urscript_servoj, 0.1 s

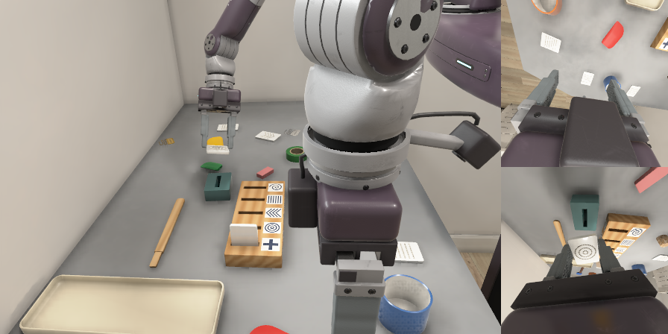R joints 3 75 2 67 -135 -44 37, 576 -108 127, 5 49 -87, -96 -21 -17, 49. L joints 35 27 26 102 0 24 -35, 360 399 230, 0 0 -100, 0 -100 0, 94. Torso joints 817. Base. Camera 402 628 484, 12 -86 -49, -99 -10 -6
servoj([0.0567, 1.3156, 0.0305, 1.1696, -2.3575, -0.7647, 0.6444]) # right
rq_move(123) # right
servoj([0.6139, 0.4788, 0.4575, 1.7843, 0.0017, 0.4214, -0.6156]) # left
rq_move(0) # left
set_torso([0.817])
set_base([0.000, 0.000, 0.0000])

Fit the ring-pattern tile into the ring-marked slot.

servoj([0.0508, 1.3040, 0.0836, 1.1612, -2.2221, -0.8514, 0.1171]) # right
rq_move(150) # right
